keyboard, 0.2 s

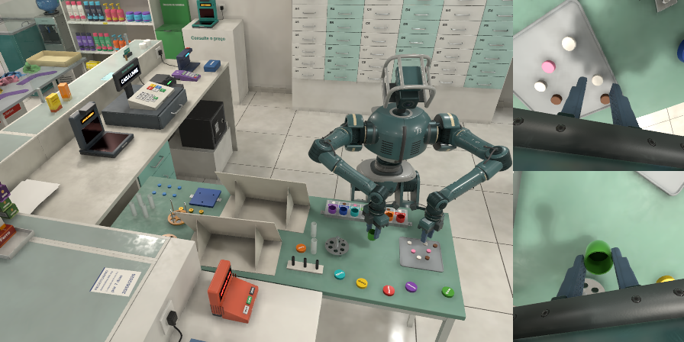R 424 1242 1199, -1 100 -1, 44 0 -90, 37. L 661 1289 1203, 0 100 1, 81 0 58, 34. Base. Camera 1335, -3 60 80, 100 6 0

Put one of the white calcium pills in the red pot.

R> d4 w44 l1 x6 L> d1 f1
